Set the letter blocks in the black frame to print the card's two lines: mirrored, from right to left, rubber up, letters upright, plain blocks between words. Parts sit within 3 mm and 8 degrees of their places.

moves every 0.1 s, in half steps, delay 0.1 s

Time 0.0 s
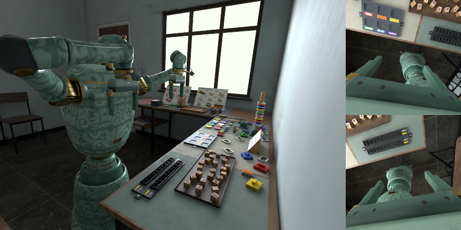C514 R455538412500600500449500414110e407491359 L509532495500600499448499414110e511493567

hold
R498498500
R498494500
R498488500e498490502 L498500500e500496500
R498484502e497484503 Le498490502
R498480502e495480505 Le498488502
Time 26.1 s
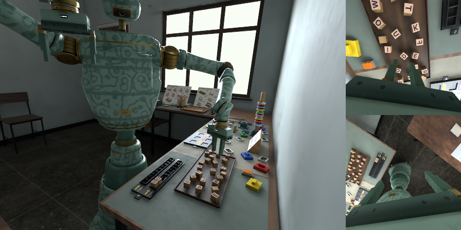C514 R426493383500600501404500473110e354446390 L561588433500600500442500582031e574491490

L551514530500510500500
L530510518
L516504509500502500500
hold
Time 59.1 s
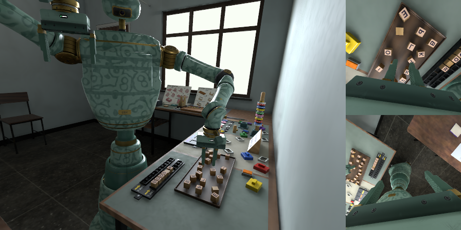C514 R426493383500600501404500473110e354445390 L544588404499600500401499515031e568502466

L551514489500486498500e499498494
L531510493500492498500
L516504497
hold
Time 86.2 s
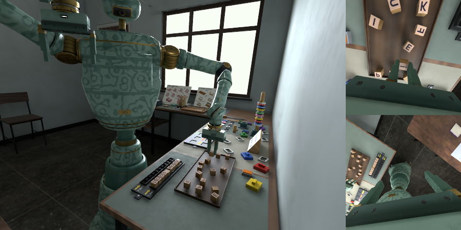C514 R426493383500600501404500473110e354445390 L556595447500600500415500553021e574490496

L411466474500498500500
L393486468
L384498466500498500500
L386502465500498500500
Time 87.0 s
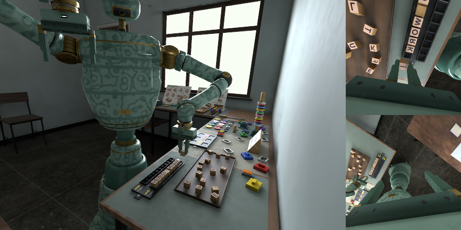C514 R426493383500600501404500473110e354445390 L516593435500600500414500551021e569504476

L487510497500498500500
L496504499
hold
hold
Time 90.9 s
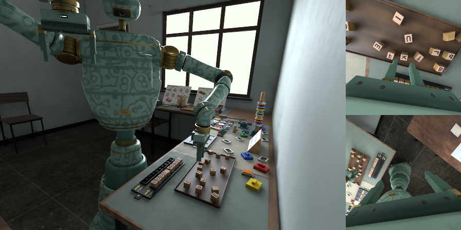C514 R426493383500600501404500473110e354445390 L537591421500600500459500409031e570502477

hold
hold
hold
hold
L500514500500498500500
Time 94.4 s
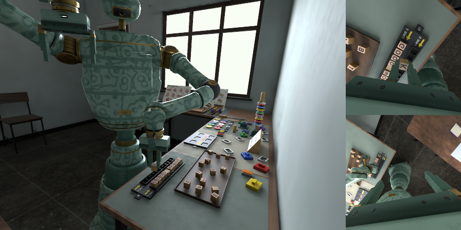C514 R426493383500600500404500473110e354445390 L484590399500600501404500529021e544514439

L462522486498534500500
L478516492498518500500
L491508496
hold
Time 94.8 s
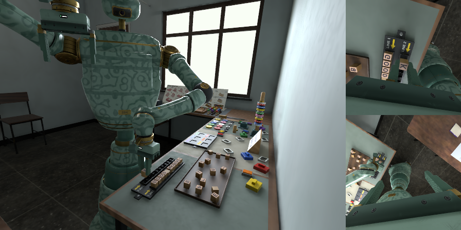C514 R426493383500600501404500473110e354445390 L477594396500600500413500550021e535518435

L500498500500500500500
L500498502
hold
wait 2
L500506500
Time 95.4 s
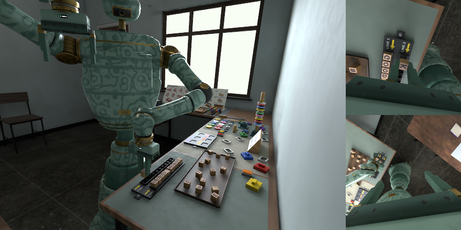C514 R426493383500600501404500473110e354445390 L477594396500600500413500550021e535518434

L500512500
L500522502
L500528502
L500524500
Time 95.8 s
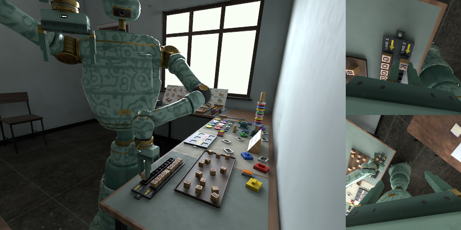C514 R426493383500600501404500473110e354445390 L477598396500600500413500550021e534519435

L500516500
L500514500
L498514500
hold
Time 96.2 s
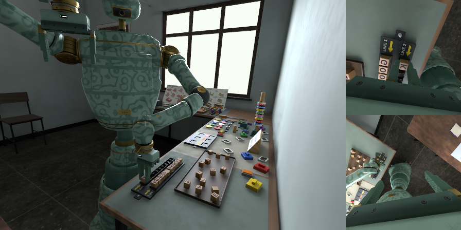C514 R426493383500600501404500473110e354445390 L477602395500600500413500550021e533521436

hold
hold
L500500500
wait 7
L500500500500500500510
hold
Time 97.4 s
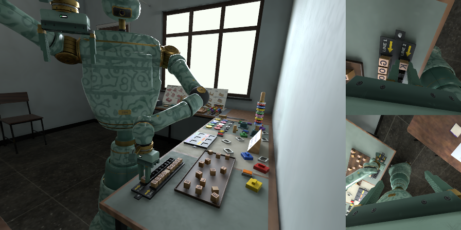C514 R426493383500600501404500473110e354445390 L477602396500600500413500550021e532522436

hold
L500484502
L500462502
L519450494500502500500
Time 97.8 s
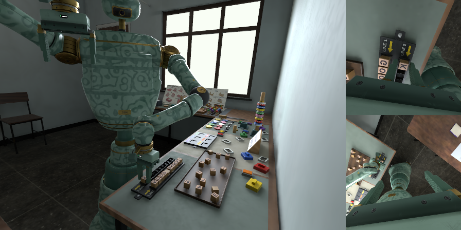C514 R426493383500600501404500473110e354445390 L477601396500600500413500550031e533521436

L548452486500506500500
L575460478500510502500
L597468473500514500500
L606474469500516500500
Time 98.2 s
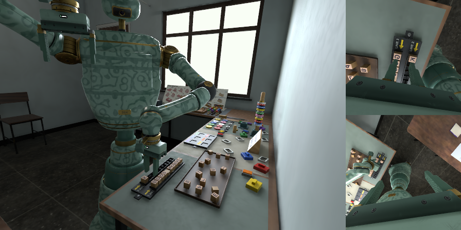C514 R426493383500600501404500473110e354445390 L486591392500600500416500554031e541515437

L607478467500516500500
L609484466500516500500
L610492468500516500500
L610500468500516500500
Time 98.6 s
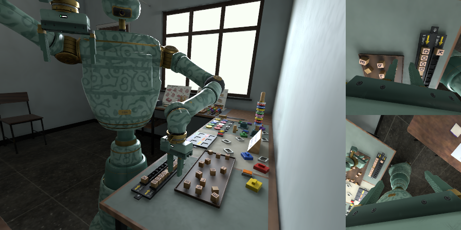C514 R426493383500600501404500473110e354445390 L510587385500600500423500563031e550509442

L608508469500516500500
L600514470500516500500
L584520474500514500500
L561520481500510498500
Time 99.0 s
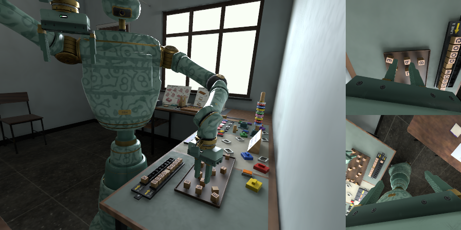C514 R426493383500600501404500473110e354445390 L533588378499600500431499572031e552508444

L538516488500506498500
L519508494
L508502498
hold
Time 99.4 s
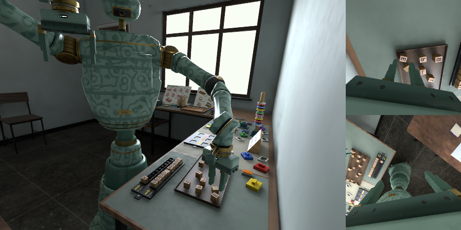C514 R426493383500600501404500473110e354445390 L543591375499600501435499576031e550510442

hold
hold
L498502502
L499514504
L499528504498502500500
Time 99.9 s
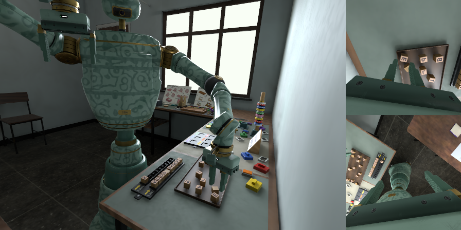C514 R426493383500600501404500473110e354445390 L543592375500600500434500576031e550510442

L498540502
L498544502
L498538502500500498500
L500526500
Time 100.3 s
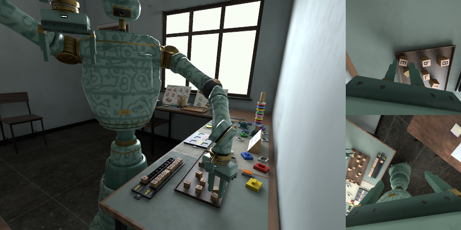C514 R426493383500600501404500473110e354445390 L543600375499600500435500576031e547514441

L500512502
L500502500
hold
L500500500500500500482
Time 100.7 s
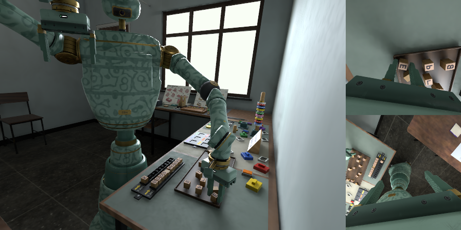C514 R426493383500600501404500473110e354445390 L543603375500600500435500576031e545516441

hold
hold
hold
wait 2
L500466500
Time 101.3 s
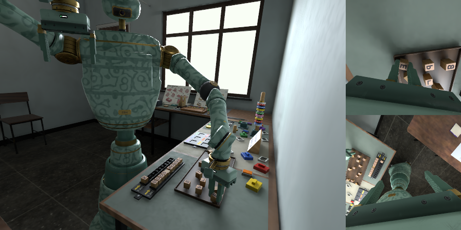C514 R426493383500600501404500473110e354445390 L543603375500600500435500576021e545516441

L495436503
L472432512500498500500e540464516
L446446524500494502500
L419464534502488502500
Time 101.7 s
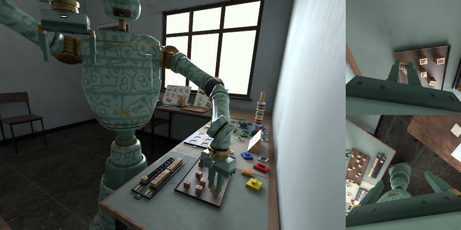C514 R426493383500600501404500473110e354445390 L540593376501600499435501576021e551511443

L400478540502484500500
L391488544502482500500
L389492544500482502500
L389498544500484502500
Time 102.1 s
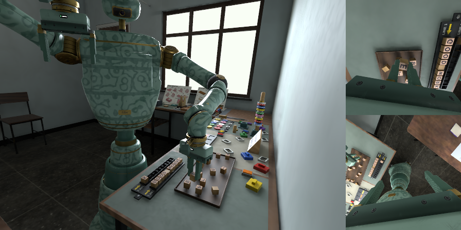C514 R426493383500600501404500473110e354445390 L521588384501600499427501568021e553509445

L391504544502484500500
L393508544502482500500
L394510541500482500500
L410518536500486500500
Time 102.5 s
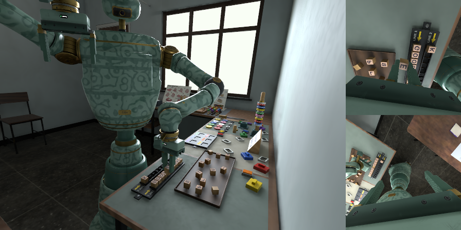C514 R426493383500600501404500473110e354445390 L497588394501600500419500558021e548512442

L428526528500488502500
L453524518500492502500
L472518512500496500500
L487510507
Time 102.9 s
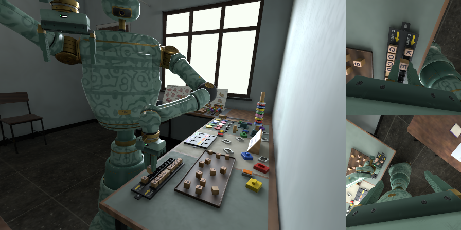C514 R426493383500600501404500473110e354445390 L481593400500600500414500551021e540518438

hold
L500500500
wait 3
L500504500
L500512500
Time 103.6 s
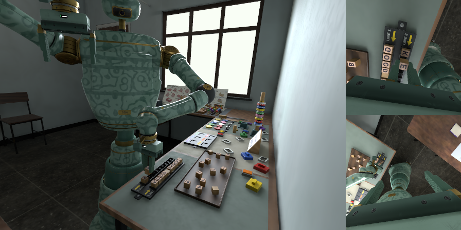C514 R426493383500600501404500473110e354445390 L480595401500600500414500550021e539519438

L500522502
L500526502
L502522500498498500500
L500516500
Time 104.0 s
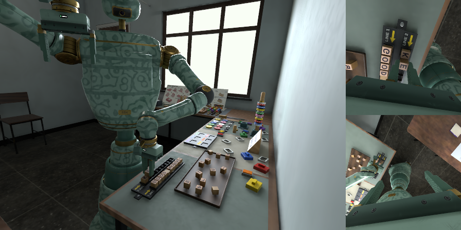C514 R426493383500600501404500473110e354445390 L480599401500600500414500550021e538521439

L500514500500500500500
L500514502
hold
L500502500
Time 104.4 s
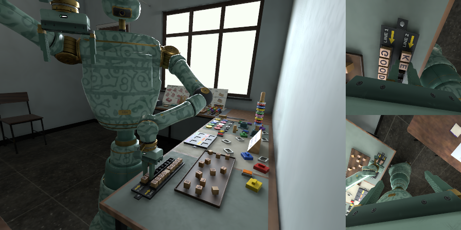C514 R426493383500600501404500473110e354445390 L480602401500600500413500550021e537523440

hold
hold
L500500500
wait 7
L500500500500500500510
hold
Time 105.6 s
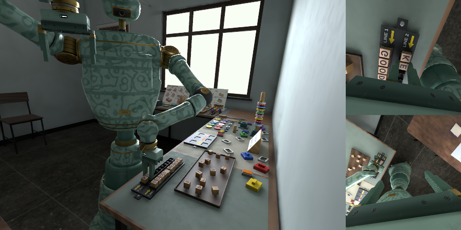C514 R426493383500600501404500473110e354445390 L480602401500600500413500550021e537523440

hold
hold
L500492502
L500472502
L505454503500498500500
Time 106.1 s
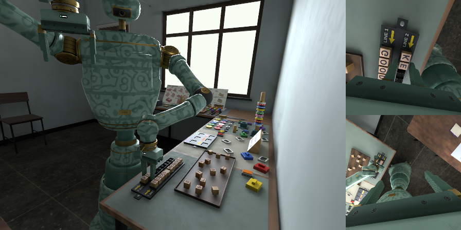C514 R426493383500600501404500473110e354445390 L480601401500600500413500550031e537522440

L528452516500490500500
L556458531500478500500
L579466544500464500500
L591474552500454500500
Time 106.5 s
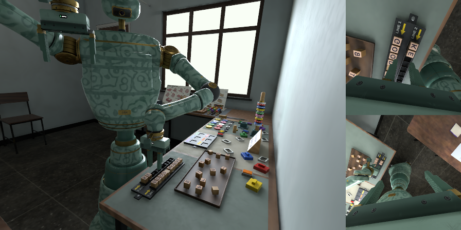C514 R426493383500600501404500473110e354445390 L488591405500600500408500539031e545517442

L596480555500450500500
L596482557502450500500
L596486557502450500500
L596492555500450500500
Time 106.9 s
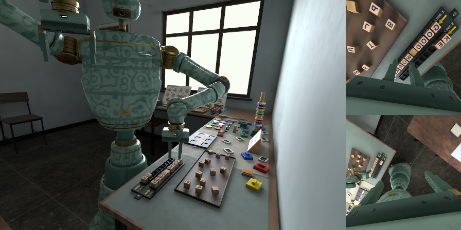C514 R426493383500600501404500473110e354445390 L509587416499600500400499504031e561510459

L598498555500450498500
L598502557502450500500
L596508555502450500500
L593512554500452500500
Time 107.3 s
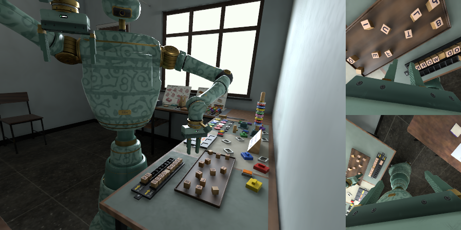C514 R426493383500600501404500473110e354445390 L531587428499600500406499466031e571501478

L581516546500456498500
L565518537500464498500
L544516525500478500500
L528510515500490500500
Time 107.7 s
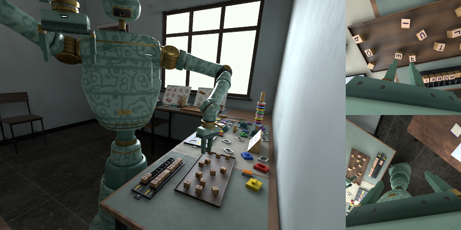C514 R426493383500600501404500473110e354445390 L548591437500600499420500440031e573495491

L514504507500496500500
hold
hold
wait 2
L498514498502502500500
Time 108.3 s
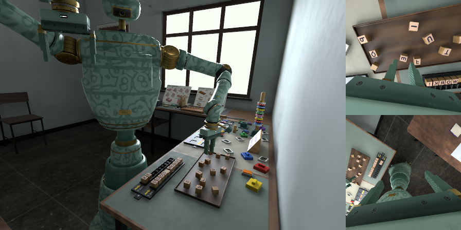C514 R426493383500600501404500473110e354445390 L550592438500600499422499437031e573493493

L498530498
L498542500
L498546502
L500538502
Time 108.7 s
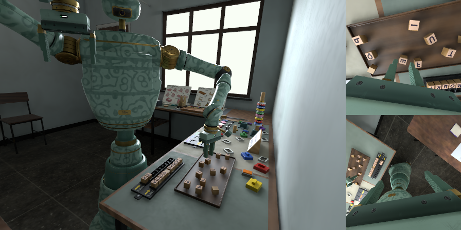C514 R426493383500600501404500473110e354445390 L550598438500600501421500438031e573497490

L500528500
hold
L500504500
hold
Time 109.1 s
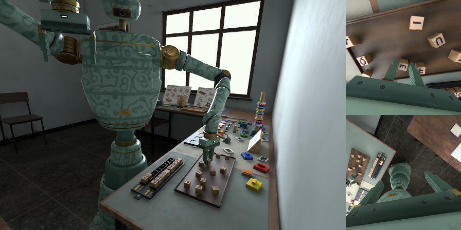C514 R426493383500600501404500473110e354445390 L550604438500600500421500438031e572501488

L500498502500502500482
hold
hold
hold
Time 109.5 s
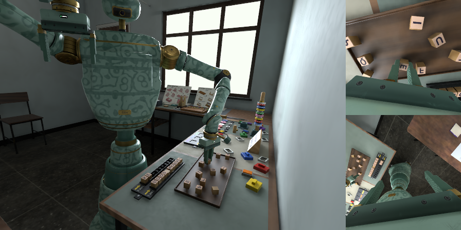C514 R426493383500600501404500473110e354445390 L550604438500600500421500439021e572501488

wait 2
L498468500500500500490
L493438497
L472432485500510500500
L443442473500524500500
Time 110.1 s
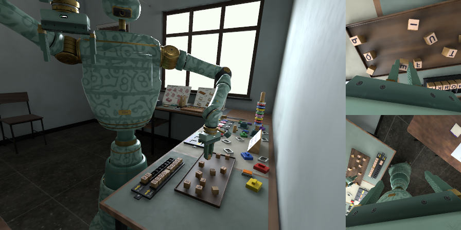C514 R426493383500600500404500473110e354445390 L547594437500600500419500441021e573496490

L415462457500540500500e496516452
L396480447500554500500
L390490444500558500500
L388494444500558500500
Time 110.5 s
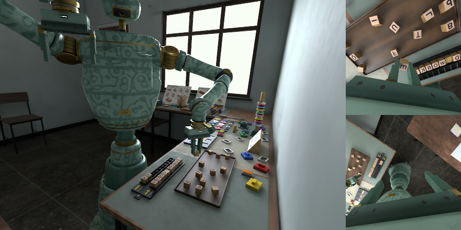C514 R426493383500600501404500473110e354445390 L530588428500600500405500468021e572500481

L386498445500560502500
L385502443500560502500
L389506442498558500500
L390510446500558500500
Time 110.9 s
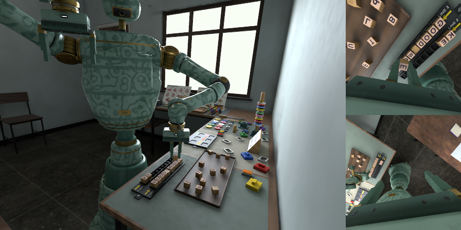C514 R426493383499600500404500473110e354445390 L505588416500600500401500513021e562510461

L406516453500552500500
L424522461498542502500
L450524476498526502500
L471520488500514500500e471510480
